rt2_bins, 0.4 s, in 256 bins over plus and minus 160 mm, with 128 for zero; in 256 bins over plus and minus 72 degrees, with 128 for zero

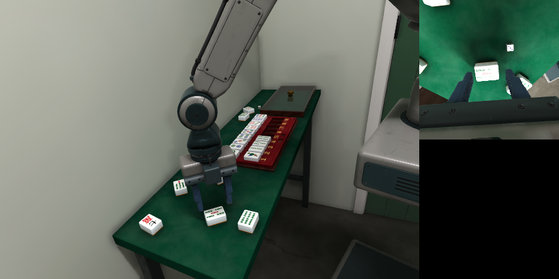R 390 412 52, 0 0 -100, -53 -85 0, 56. Camera 53 693 421, 68 -59 -44, -70 -70 -14

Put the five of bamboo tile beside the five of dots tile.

0 127 132 126 128 128 129 125
